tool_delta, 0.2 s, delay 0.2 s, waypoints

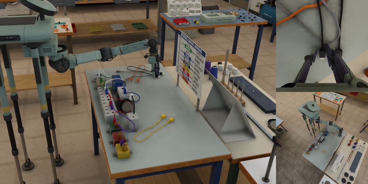R 143 1035 2151, 10 99 -7, 59 0 81, 31. Base. Camera 1060, 1 49 87, 100 -1 0

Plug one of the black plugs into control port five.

R500501503500500500481 B500500500
